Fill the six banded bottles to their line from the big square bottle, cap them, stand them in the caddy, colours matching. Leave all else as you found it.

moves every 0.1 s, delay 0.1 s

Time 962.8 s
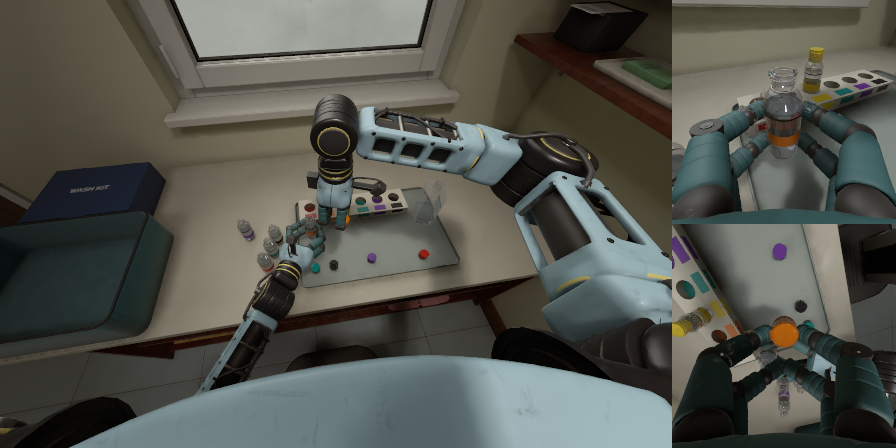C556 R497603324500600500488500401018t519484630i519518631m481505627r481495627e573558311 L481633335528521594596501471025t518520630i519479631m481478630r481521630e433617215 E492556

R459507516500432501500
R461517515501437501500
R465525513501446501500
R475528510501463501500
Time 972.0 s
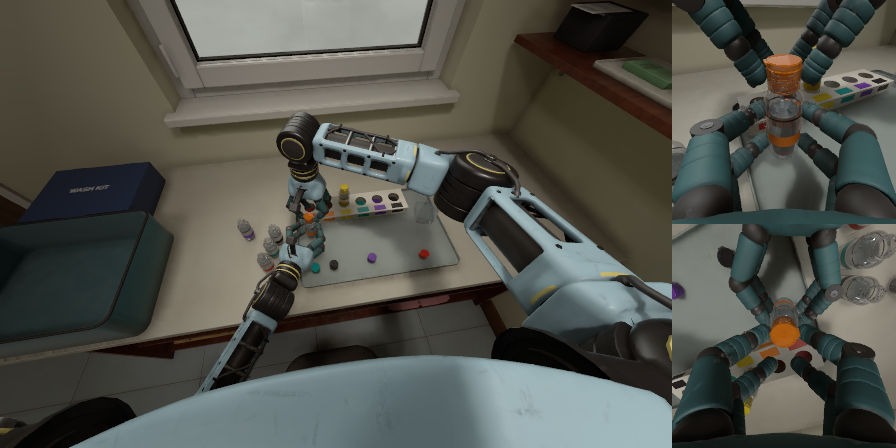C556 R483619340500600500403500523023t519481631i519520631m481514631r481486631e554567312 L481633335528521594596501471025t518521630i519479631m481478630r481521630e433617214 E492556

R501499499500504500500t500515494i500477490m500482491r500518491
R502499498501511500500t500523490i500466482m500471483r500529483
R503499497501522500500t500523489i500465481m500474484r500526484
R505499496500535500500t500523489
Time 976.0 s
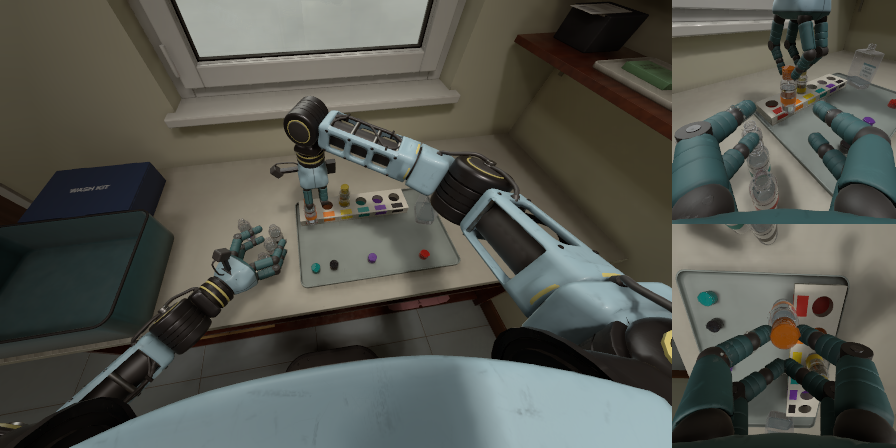C556 R486615348499600500471500596018t519483630i519517631m481505627r481495627e553569311 L458616314552520583585500447053t518535631i519466631m481466631r481534631e391593205 E492556

R504499517501435500500 L466539481502517498500e485479504
R504499518501435500500 L476549487502514499500e497502511
R504499517500435500500 L484553491502512499500
R504499517501435500500 L491545494501509500500
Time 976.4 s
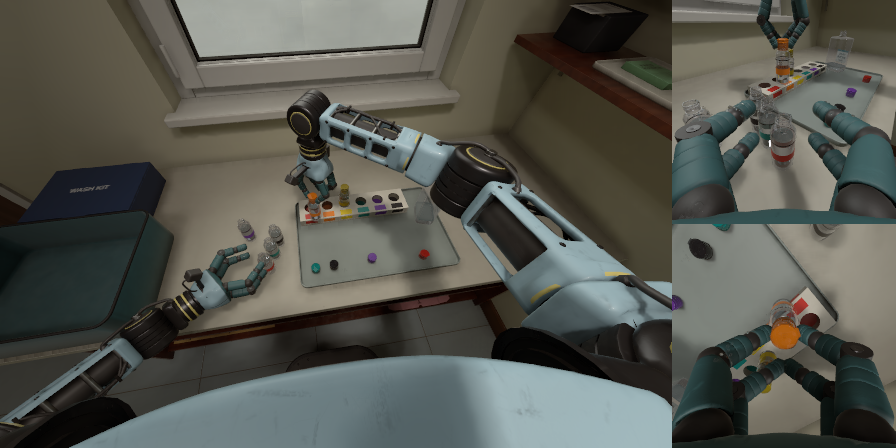C556 R487615354499600500413499549018t519483630i519517631m481505627r481495627e552565312 L447629308567517572573499432053t518535631i519466631m481466631r481534631e383582205 E492556

R504499518501435500500 L495534496500506500500
R504499520501435500500 L497520497
R505499521501436500500
R504500521501441500500
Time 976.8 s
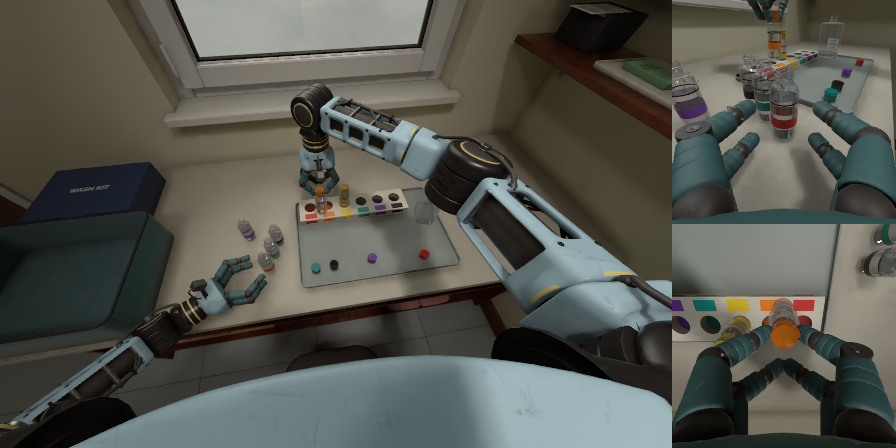C556 R488615361499600500403499475018t519483630i519517631m481505627r481495627e549562312 L445640306572516568568499427053t518535631i519466631m481466631r481534631e385587209 E492556

R504503520501449500500
R503507516501465500500
R503511510501479500500
R502509505
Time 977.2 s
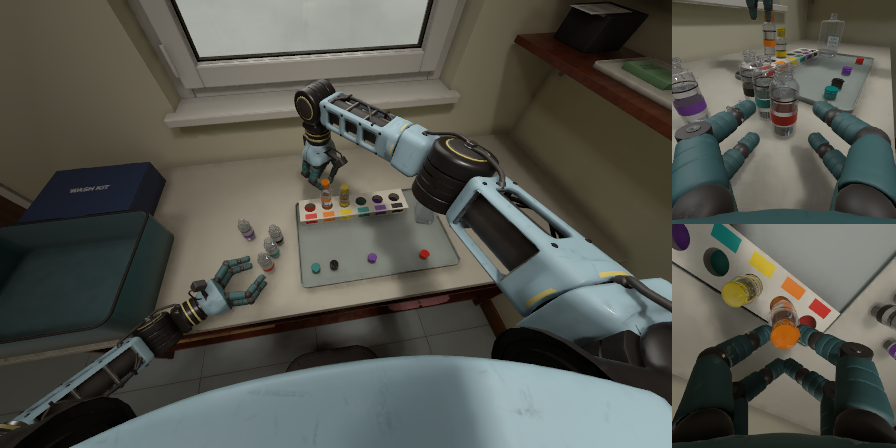C556 R489616367499600500429499430018t519483630i519517631m481505627r481495627e543560312 L445640306572516567568499427053t518535631i519466631m481466631r481534631e385587209 E492556

hold
hold
R502500499500500500500
hold
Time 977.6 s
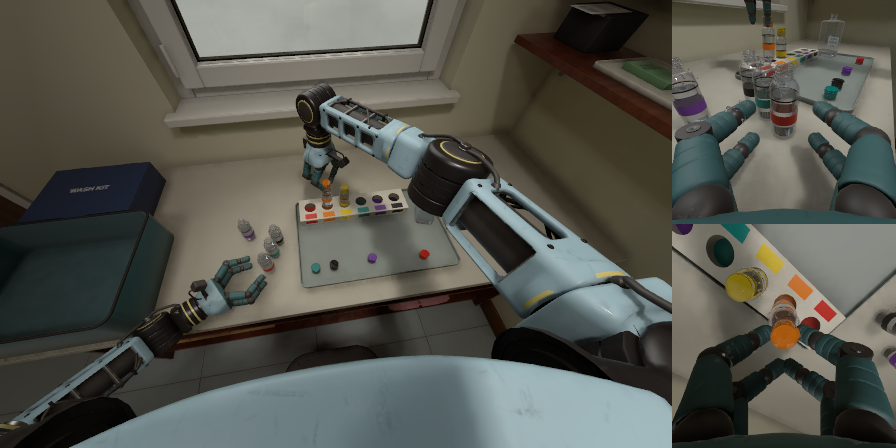C556 R489619368499600500435500424018t519483630i519517631m481505627r481495627e541561311 L445640306572516567568499427053t518535631i519466631m481466631r481534631e385587209 E492556

hold
hold
hold
hold
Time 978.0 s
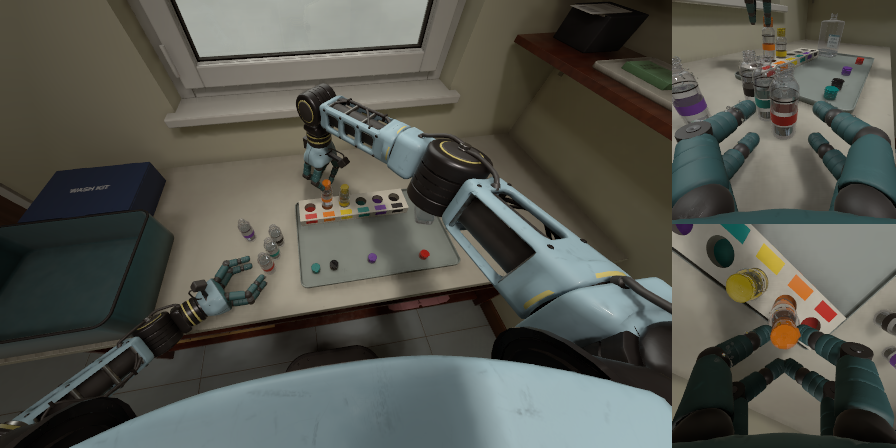C556 R489619368499600500434499424018t519483630i519517631m481505627r481495627e541561311 L445640306572516567568499427053t518535631i519466631m481466631r481534631e385587209 E492556

R502498498 L502499499
hold
hold
hold
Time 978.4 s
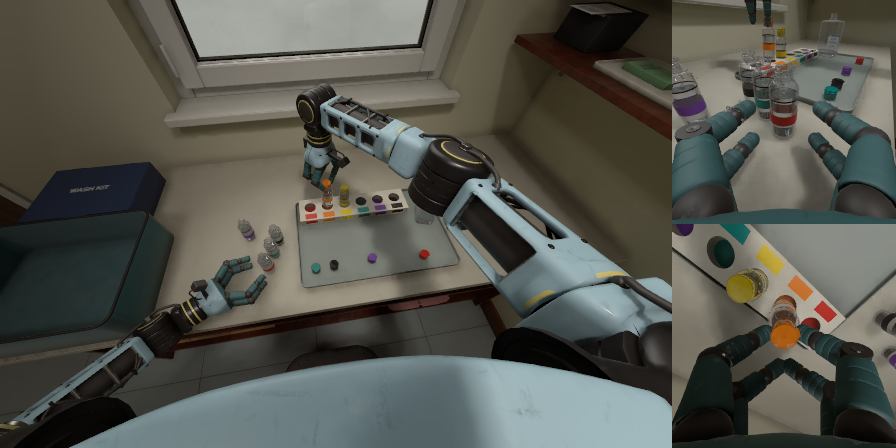C556 R489619368499600500434500424018t519483630i519517631m481505627r481495627e541561311 L445640306572516567568499427053t518535631i519466631m481466631r481534631e385587209 E492556

hold
R501500499499500500500 L502500500t500495500i500505500m500505500r500495500
R501502498 L504500502
R501503498498500500500i499465479 L505500503t500495500r500495500
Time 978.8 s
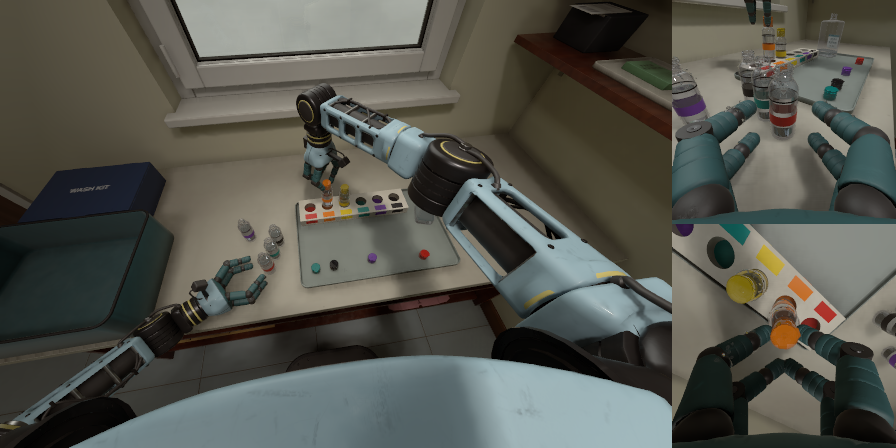C556 R489619368499600500434499424018t519483630i519517631m481505627r481495627e541561311 L445640306572516567568499427051t518534631i519467631m481467631r481533631e385588209 E492556

R501504497 L506500504i500504500m500504500r500495499
R501504498 L506500504t500499500i500501500m500501500r500499499
R501504498 L506500504t500497500i500505500m500505500r500494499
R502504499 L506500504t500499500i500500501m500500501r500501500
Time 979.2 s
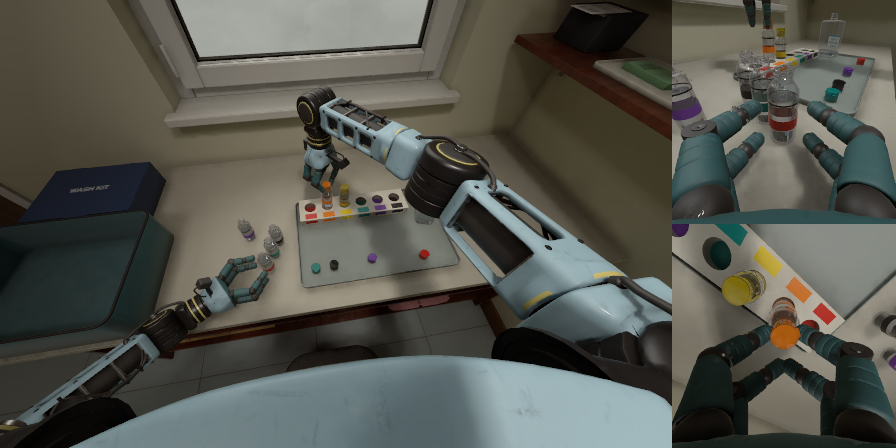C556 R489620368499600498434498425018t519483630i519517631m481505627r481495627e540561311 L447641308572516567568499427042t518529631i519471631m481472631r481528631e386589211 E492556

R502504499 L506501504i500500501m500499500
R501504499 L506501504i500498500m500498500
R501504499 L506500504
R501504499 L506500504
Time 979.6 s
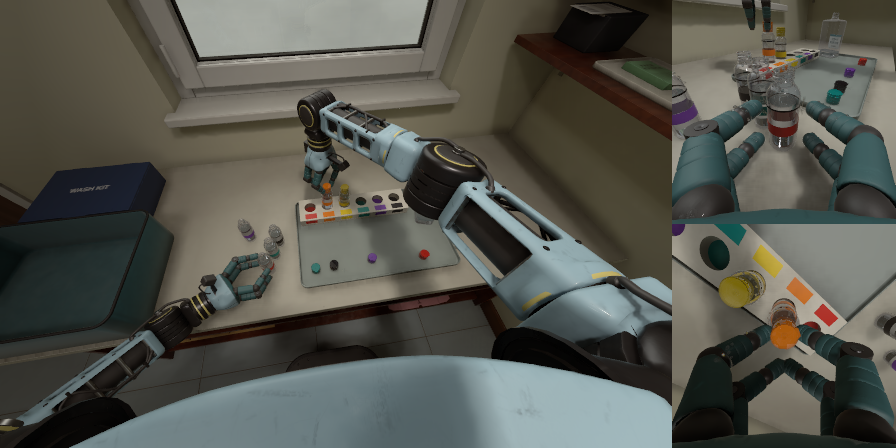C556 R489622368499600498434498425018t519483630i519517631m481505627r481495627e539562311 L449641310572516567568499427040t518528631i519472631m481472631r481528631e386590212 E492556

R502504499 L506500504
R502504498 L506501504
R502504498 L506501504
R501505498 L505500503
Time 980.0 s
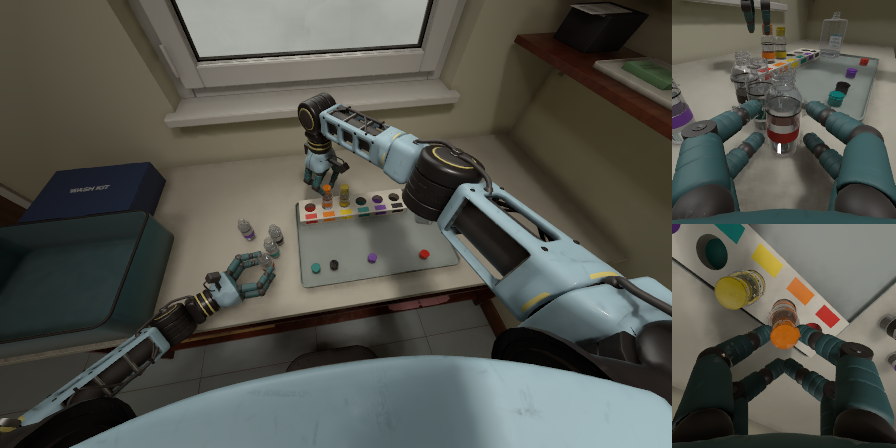C556 R489624368499600498434498424018t519483630i519517631m481505627r481495627e539563310 L451641311572516568568499427041t518528631i519471631m481471631r481528631e387592213 E492556

R501505499
R501504499i499465479 L502499500501500500500
Ri499465479
R501499499i499465479 L501499499500500500500
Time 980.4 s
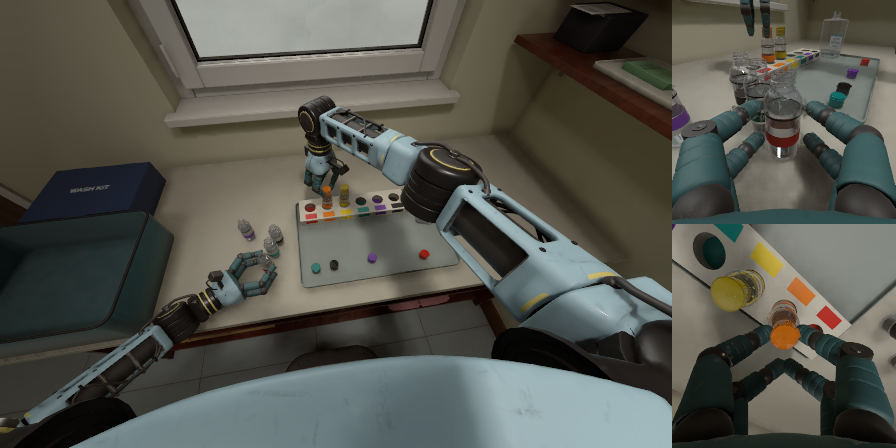C556 R489625368499600498434498425018t519483630i519517631m481505627r481495627e538564310 L451641312572516568568500427041t518528631i519471631m481471631r481528631e388593214 E492556

Ri499465479
Ri499465479
Ri499465479
Ri499465479
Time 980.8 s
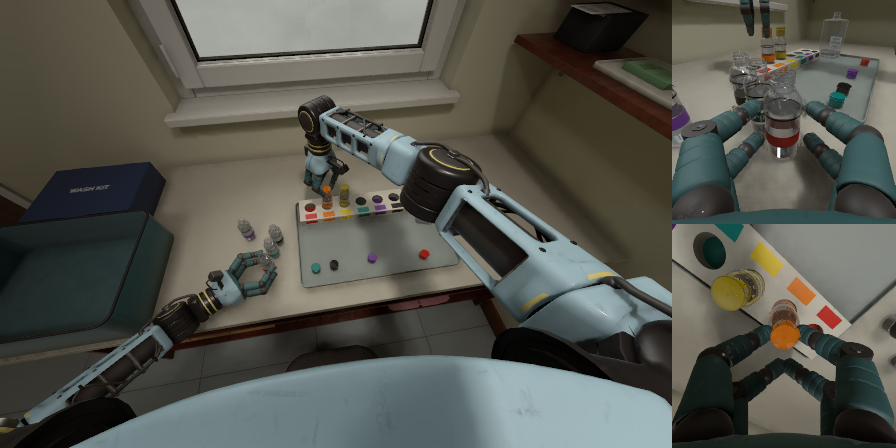C556 R489625368499600498434498425018t519483630i519517630m481505627r481495627e538563310 L451641312572516568568499427041t518528631i519471631m481471631r481528631e388593214 E492556

Ri499465479
Rt500516494i499472486m500482490r500517490 Lt500495500i500505500m500505500r500496500
R502499498t500506498i500490496m500494497r500506497
Rt500499500i500501500m500501500r500499500 Li500505500m500505500r500496500
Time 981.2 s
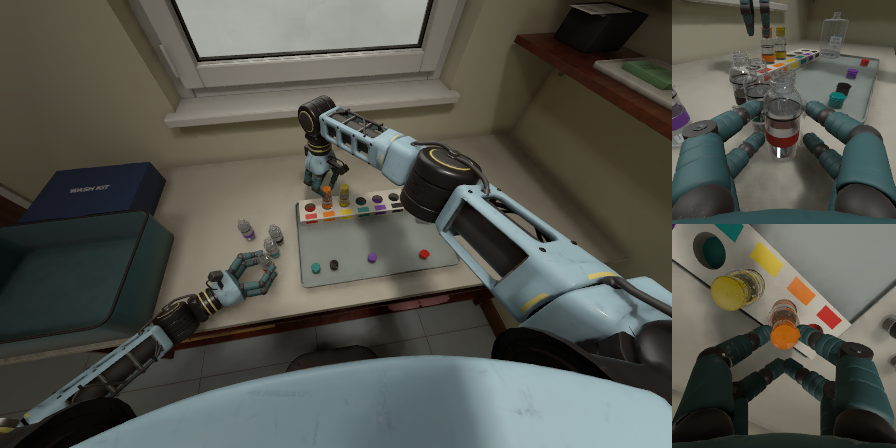C556 R489625368499600498434498425018t519483630i519518631m481505627r481495627e538563310 L451641312572516568568499427037t518526631i519473631m481473631r481527631e387593214 E492556

R502498498t500497500i500503500m500503500r500497500 Lt500496500i500505500m500505500r500496500
R501496498t500495500i500505500m500505500r500495500 Lt500496500i500505500m500505500r500496500
R502487498t500490500i500509500m500514502r500486502 Lt500501500i500501500m500501500r500496500
R505477497t500492501i500507500m500516503r500484503 Lt500497499i500506498m500506498r500495499
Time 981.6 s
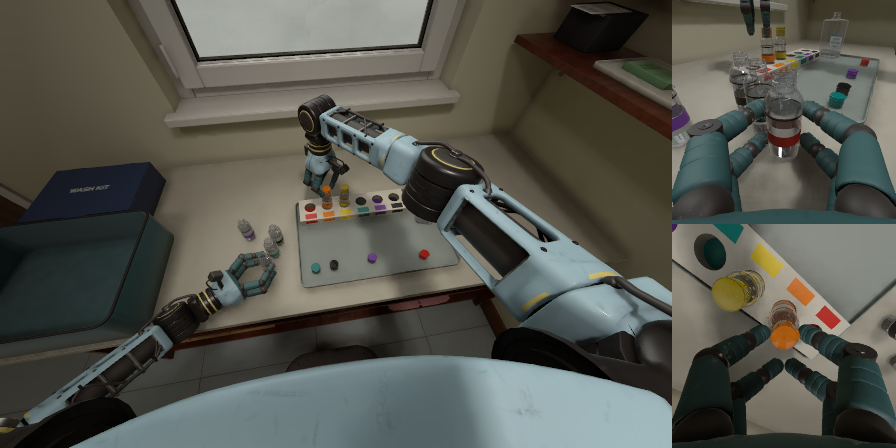C556 R489625368499600498434498424025t519480630i519521631m481508627r481492627e539563310 L451641312572516567568499427030t518523631i519476631m481477631r481524631e387593214 E492556

R516473491500502500500t500496501i500504500m500514503r500486503 Lt500490496i500516494m500516494r500485495
R530475483500505500500m500509502r500491502 L501498499t500483494i500525490m500525490r500476491
R550483472500509500500r500495501 L499488497t500483494i500525490m500526490r500475490
R565490464500514500500 L498475496
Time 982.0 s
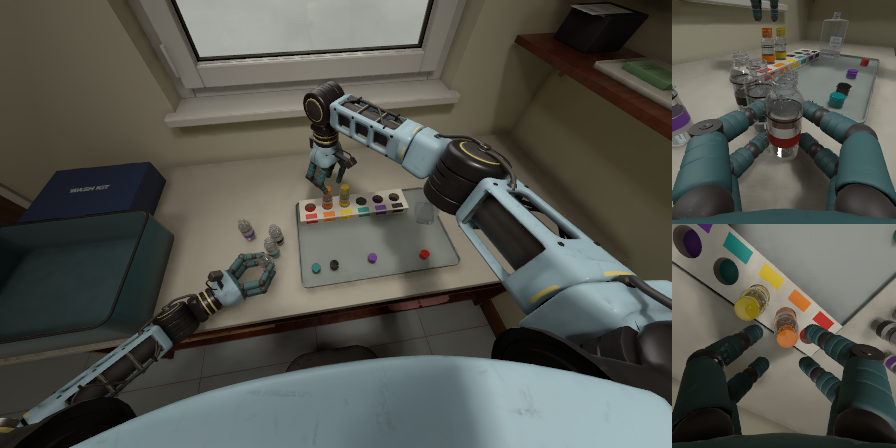C556 R495616365499600499432499427038t519473631i519527631m481524631r481476631e549562312 L452641312572516567568499427026t518521630i519479630m481479630r481522630e388592214 E492556

R575496458500518499500m500502500e590509485 L501459496m500524490
R578498456500521499500e586506476 L506448499500500501500
R578500455499523499500e581502468 L513445503
R578501455499524500500e576499460 L521449507
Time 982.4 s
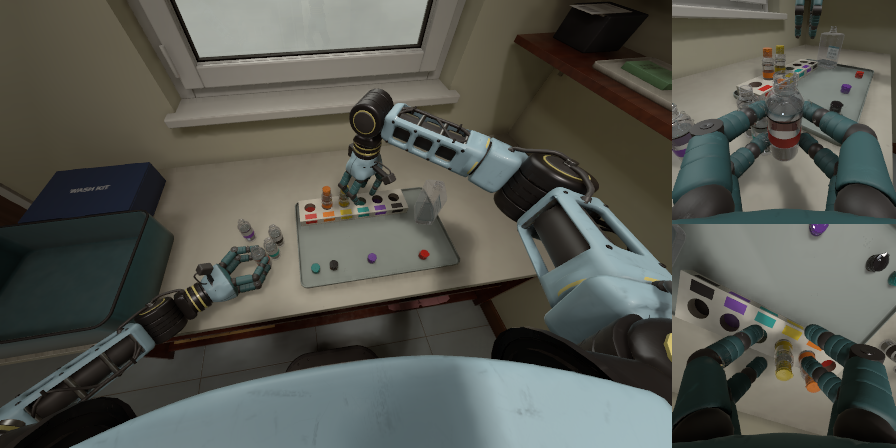C556 R519615351499600501418500443038t519473631i519527631m481526631r481474631e578566309 L451627311572517568569500427025t518521630i519480630m481479630r481522630e382585213 E492556

R576503456499523500500e570496453 L531460512500500500500
R573506458499521499500e563490449 L541471516499500500500
R566518462498518499500e552491449 L550482520
R557530467498515499500 L555491523
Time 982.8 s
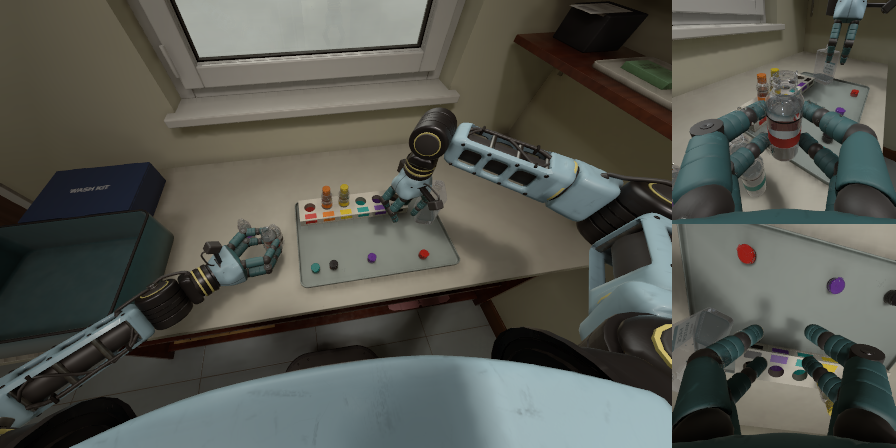C556 R544616337499600501406500466038t519473631i519527631m481527631r481474631e604564293 L462614316572518567569499427025t518521630i519480630m481479630r481522630e378581219 E492556

R545542474499510500500 L557501523500500501500
R534548480 L555510522499501502500
R523543486 L549521518
R515533490500501499500 L540531515
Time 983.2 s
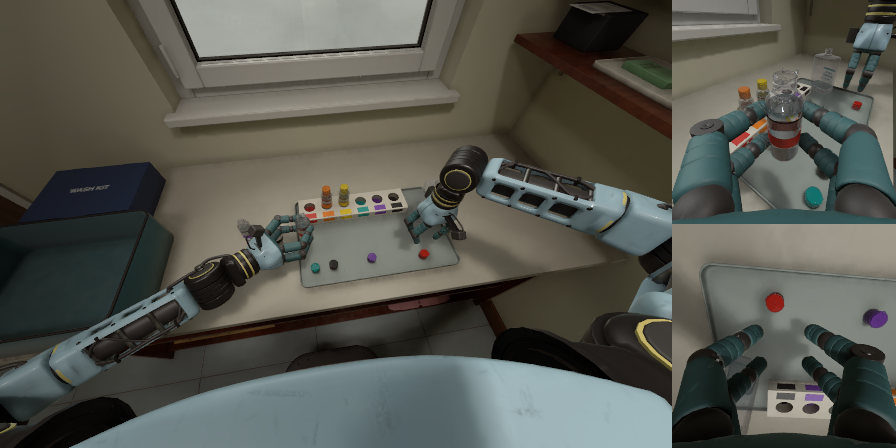C556 R559630329499600501403500477038t519473631i519527631m481527631r481474631e615562279 L481615324571519568569499428025t518521630i519480630m481479630r481522630e384590236 E492556

R508519494 L529538510
L519540506
R501502498500500500500 L512535503
L508527501499500501500
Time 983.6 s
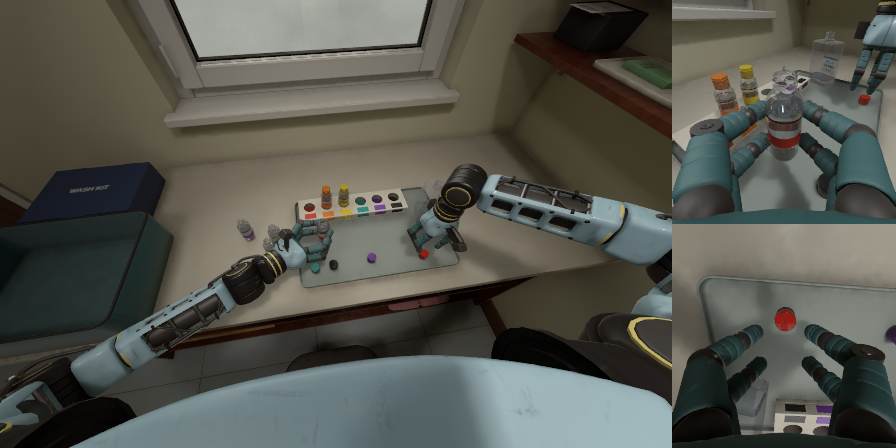C556 R562637327500600500403500477038t519473631i519527631m481527631r481474631e616563276 L491627328572519567568499427025t518521630i519480630m481479630r481522630e394601241 E492556

L504516500
hold
hold
R499499499
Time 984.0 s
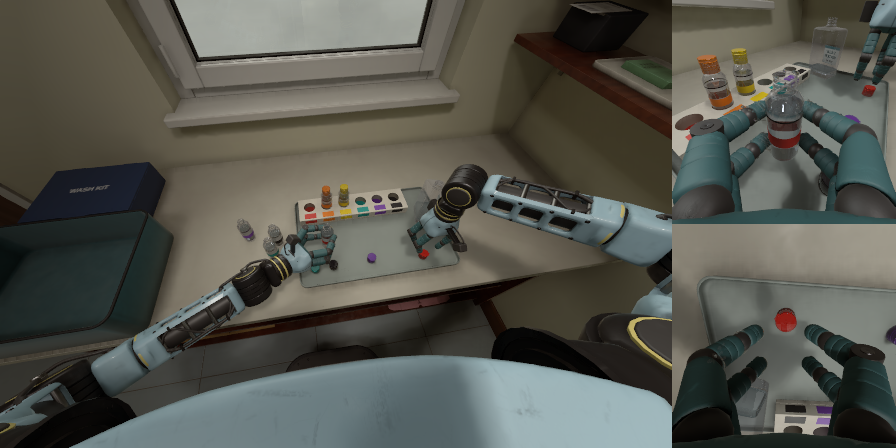C556 R562637327500600500403500477038t519473631i519527631m481527631r481474631e616563276 L492633328571520567568499427025t518521630i519480630m481479630r481522630e398604241 E492556

hold
hold
hold
hold
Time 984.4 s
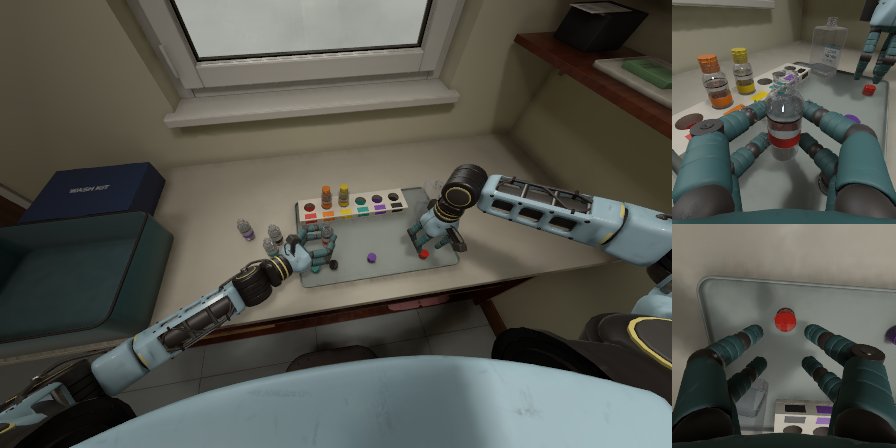C556 R562637327500600500403500477038t519473631i519527631m481527631r481474631e616563276 L492633328571520567569499427025t518521630i519480630m481479630r481522630e398604241 E492556

R498499500 L499500499
L498500499
hold
hold
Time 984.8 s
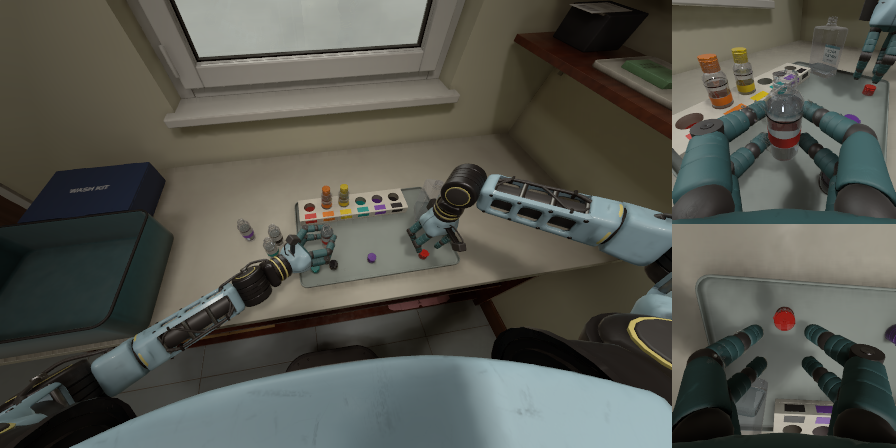C556 R561637327500600500403500477038t519473631i519527631m481527631r481474631e616563276 L492633328571520567569499427025t518521630i519480630m481479630r481522630e398604241 E492556

hold
R499509498
R500519498
R500524498
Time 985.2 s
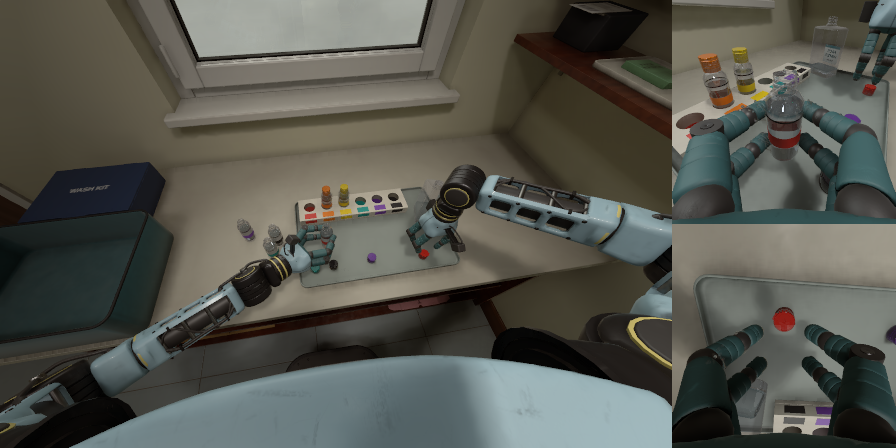C556 R561638327500600500403500477038t519473631i519527631m481527631r481474631e616564276 L492633328571520567569499427025t518521630i519480630m481479630r481522630e398604241 E492556

R500522499 L500499500
R500514499
R499507499
hold
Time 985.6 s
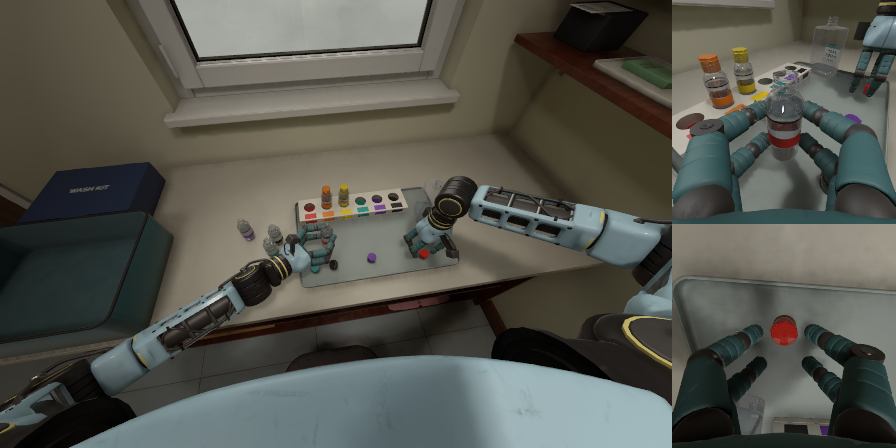C556 R561645327500600500403500477038t519473631i519527631m481527631r481474631e615566277 L492633329571521567569499427025t518521630i519480630m481479630r481522630e398604241 E492556

hold
hold
Rt500506500i500495500m500494500r500505500 L507499506
R500500499t500512500i500488500m500488500r500511500 L514499514
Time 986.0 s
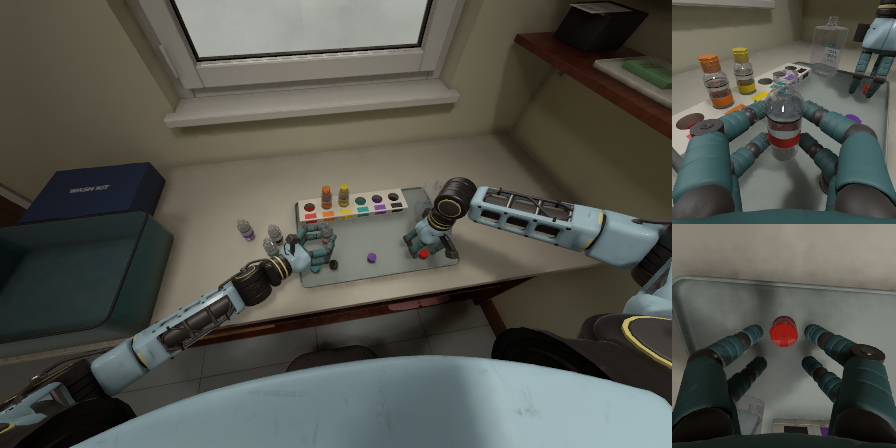C556 R561646327500600500403500477038t519473631i519527631m481527631r481474631e615567277 L492633329571520567569499427025t518521630i519480630m481479630r481522630e398604241 E492556

Rt500512500r500511500 L521499520
R500501499t500506500i500489500m500490500r500510500 L523500522
R500501499t500500499i500501500m500495500r500505500 L521499520
R499499499t500506498i500493498m500495499r500504499 L516499515
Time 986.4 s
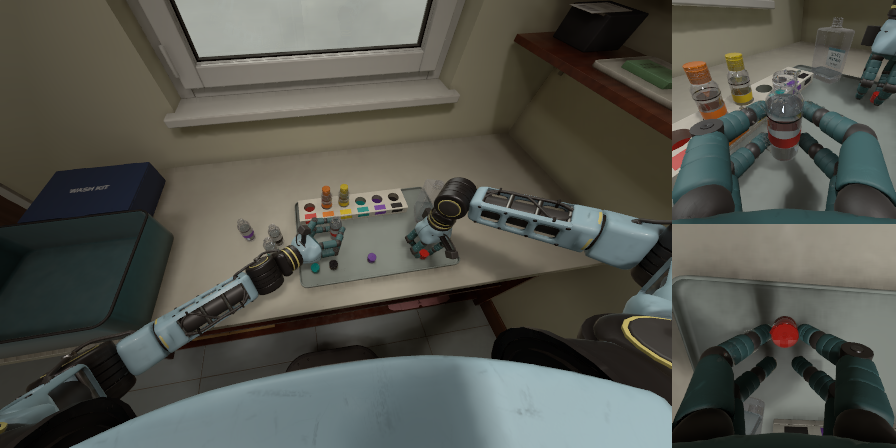C556 R561646327500600500403500477021t519482632i519519632m481515631r481486631e615567277 L499633336571520567568499427025t518521630i519480630m481479630r481522630e403606248 E492556

R497488499500498500500t500515494i500481492m500484493r500515493 L509499509
R494471500500494500500t500522490i500469484m500474485r500525485
R490451500500481500500t500522490i500466482m500476485r500525485
R486435501500467500500t500520491i500467483m500482489r500519489
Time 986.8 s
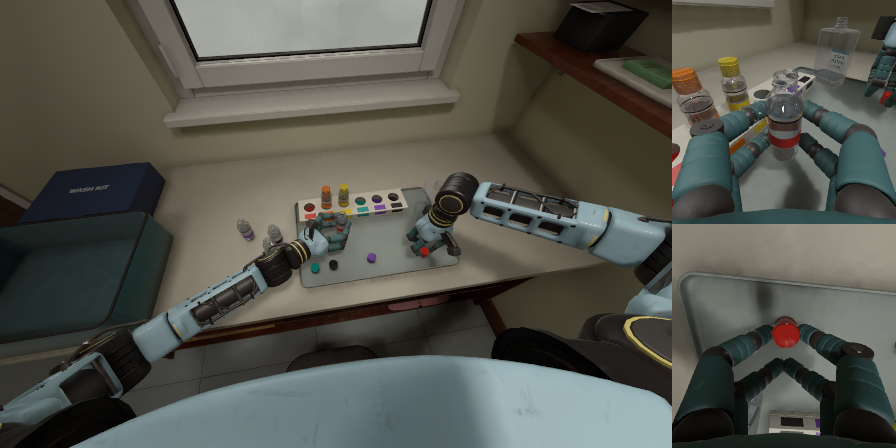C556 R560640327500600500404500473018t519485630i519519631m481505627r481494627e615566277 L502633339571520567569499427025t518521630i519480630m481479630r481522630e406606252 E492556

R481430501500454500500i500468484r500518490
R477433502500446500500m500483490e492486517
R467445503500442499500t500519492i500469484r500517490
R456458505500440499500
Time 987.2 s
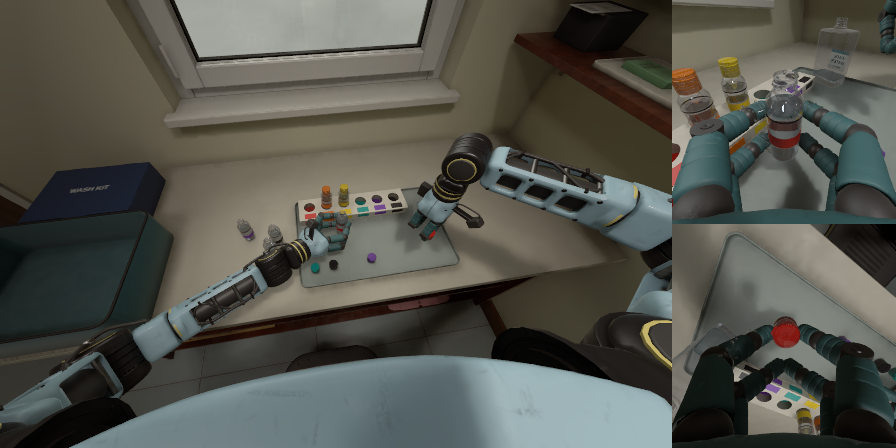C556 R554618328500600501431500428018t519485630i519519631m481505627r481494627e615561279 L502633339571520567569499427025t518521630i519480630m481479630r481522630e407606252 E492556

R443474507500437500500m500484490
R434487509499434500500
R428495509500433500500
R425498509500434500500
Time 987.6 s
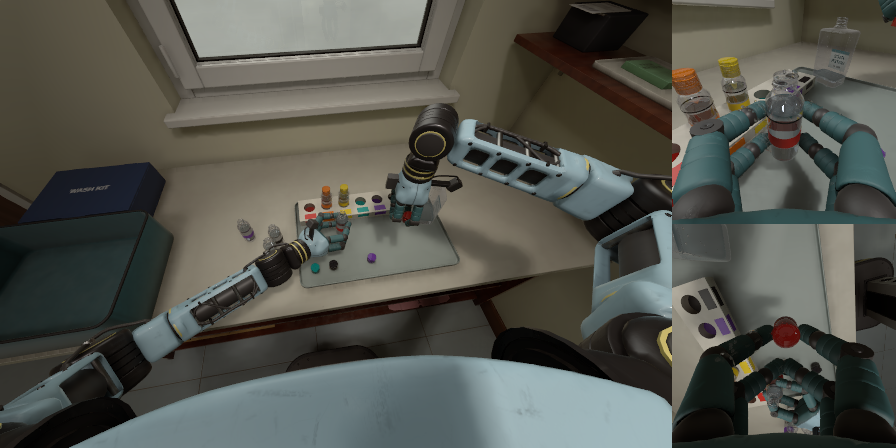C556 R535610331500600499499499400018t519485630i519519631m481505627r481494627e604562293 L502633339571521567569499427025t518521630i519480630m481479630r481522630e407606252 E492556

R426499508501440500500
R430500507501448501500e439499531
R441503506501461501500
R454507505501474501500
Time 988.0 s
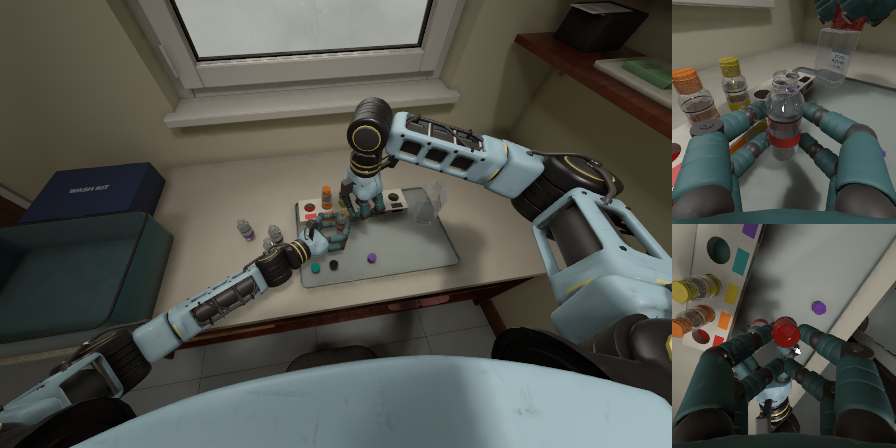C556 R511610334501600499562499422018t519485630i519519631m481505627r481494627e584564307 L502633339571520567569499427025t518521630i519480630m481479630r481522630e407606252 E492556

R471512503501486501500
R485516501 L501499499
R494513500501498501500t500518493i500470485m500484491r500516491
hold
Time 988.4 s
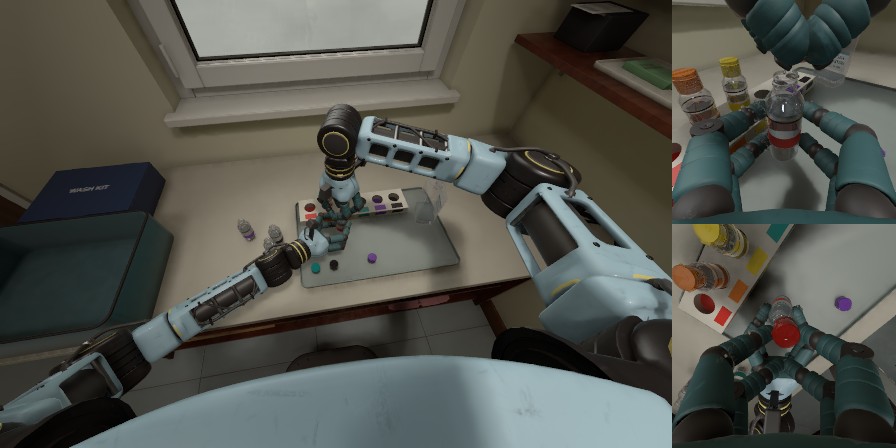C556 R501614336500600500575499434018t519485630i519519631m481505627r481494627e573565310 L503633339571520567569499427025t518521630i519480630m481479630r481522630e407606252 E492556

hold
hold
Rt500517493m500485492r500515492
Ri500471486m500486492
